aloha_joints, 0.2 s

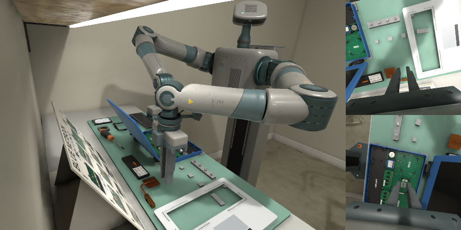R joints 108 7 -121 101 -76 60 172, 541 29 54, -1 -1 -100, 100 6 -1, 23. L joints 85 41 -86 88 86 -91 43, 670 276 75, 0 0 -100, 7 100 0, 20. Torso joints 670. Base. Camera 955 699 462, -54 -77 -34, -83 55 6
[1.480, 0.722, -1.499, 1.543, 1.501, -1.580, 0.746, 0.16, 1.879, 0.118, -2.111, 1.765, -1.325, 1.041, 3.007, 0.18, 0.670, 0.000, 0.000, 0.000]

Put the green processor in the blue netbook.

[1.479, 0.717, -1.498, 1.518, 1.497, -1.579, 0.803, 0.16, 1.961, 0.051, -2.243, 1.756, -1.225, 0.896, 3.018, 0.00, 0.671, 0.000, 0.000, 0.000]
